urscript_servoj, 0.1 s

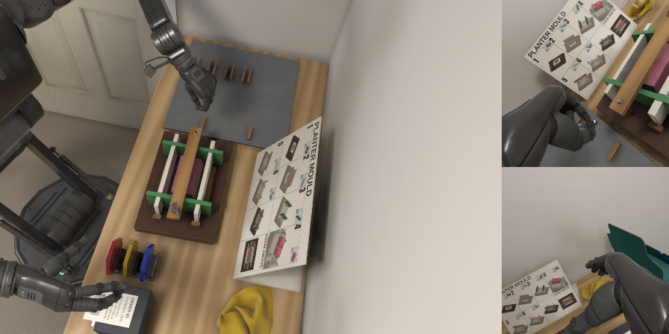R joints 47 56 -28 114 -117 52 -97, 533 -195 385, 30 82 -48, 94 -33 3, 96, tips 15 -12 123, 21 106 124, 4 106 125, -13 107 122, -28 104 102. L joints 41 85 -56 122 50 -46 42, 413 360 162, 8 3 -100, -99 15 -8, 4, tips 15 -34 125, 16 -61 126, 6 -45 64, -10 -42 57, -22 -42 52. Torso joints 375. Base. Camera 807 -282 1151, -15 47 -87, 88 46 10
servoj([0.8147, 0.9811, -0.4969, 1.9849, -2.0507, 0.9060, -1.6870]) # right
rq_move(0) # right
set_thumb([0.015, -0.012, 0.123]) # right
set_index([0.021, 0.106, 0.124]) # right
set_middle([0.004, 0.106, 0.125]) # right
set_ring([-0.013, 0.107, 0.122]) # right
set_little([-0.028, 0.104, 0.102]) # right
servoj([0.7127, 1.4848, -0.9789, 2.1380, 0.8652, -0.8058, 0.7349]) # left
rq_move(244) # left
set_thumb([0.015, -0.034, 0.125]) # left
set_index([0.016, -0.061, 0.126]) # left
set_middle([0.006, -0.045, 0.064]) # left
set_ring([-0.010, -0.042, 0.057]) # left
set_little([-0.022, -0.042, 0.052]) # left
set_torso([0.375])
set_base([0.000, 0.000, 0.0000])

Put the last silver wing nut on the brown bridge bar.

servoj([0.8117, 0.9813, -0.4971, 1.9846, -2.0514, 0.9031, -1.6880]) # right
servoj([0.8420, 1.3884, -1.0584, 2.0869, 1.0163, -0.8302, 0.5137]) # left
rq_move(255) # left
set_thumb([0.017, -0.043, 0.122]) # left
set_index([0.017, -0.052, 0.123]) # left
set_ring([-0.011, -0.042, 0.057]) # left
set_torso([0.376])
set_base([0.000, 0.000, -0.0001])
